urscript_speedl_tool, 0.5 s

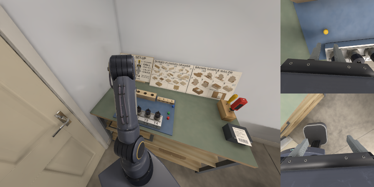R 503 401 -57, 0 100 0, 59 0 -80, 110. L -87 599 558, 0 100 -1, 87 0 -50, 35. Base. Head 54 45. Camera 1598, 0 71 71, 100 0 0

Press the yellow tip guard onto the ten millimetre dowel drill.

speedl(in_tool([0.000, -0.001, 0.000, 0.00, 0.00, 0.00]), a=5) # right
rq_move(0) # right
speedl(in_tool([0.019, -0.013, 0.137, 0.00, 0.00, -0.06]), a=5) # left
rq_move(173) # left
set_base([0.000, 0.000, 0.000])
set_head([0.00, 0.00])
